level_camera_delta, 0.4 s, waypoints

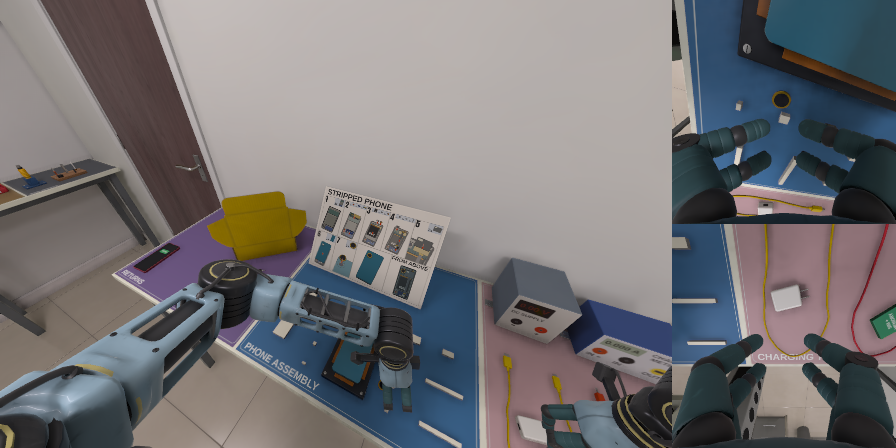R 391 518 70, 0 100 0, 90 0 -44, 42, tips 19 -29 131, 19 29 131, -19 29 131, -19 -29 131. L 140 617 196, 17 99 -2, 13 0 99, 24, tips 18 20 109, 19 -20 109, -19 -20 109, -19 20 109. Base. Camera 648, 0 61 80, 100 0 0

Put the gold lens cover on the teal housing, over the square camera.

R498500501500500500501t500500500i500500500m500500500r500500500 L496502501500500500501t500501500i500500500m500500500r500500500 B500500500
